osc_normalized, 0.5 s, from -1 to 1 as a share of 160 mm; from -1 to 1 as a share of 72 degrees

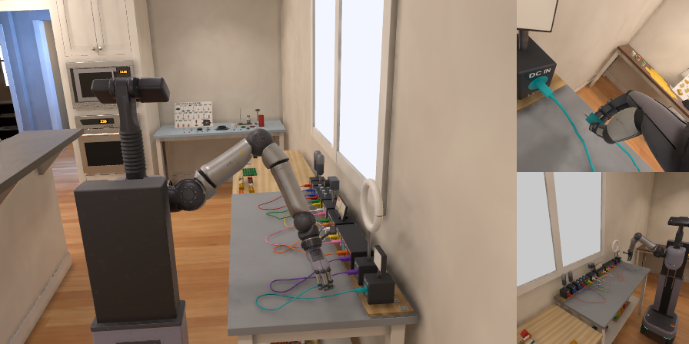R -101 -572 880, 2 -19 -98, -100 -8 0, 8, tips 14 29 104, 18 50 105, 3 50 105, -11 45 101. Base. Camera -1190 -333 1582, 96 -4 -29, -5 -100 -4

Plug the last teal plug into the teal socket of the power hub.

[0.728, -0.056, 0.034, -0.001, 0.002, -0.028, 1.00, -0.001, 0.012, -0.003, -0.001, -0.011, -0.002, 0.000, -0.015, -0.001, 0.000, 0.000, 0.000, 0.000, 0.000, 0.000]
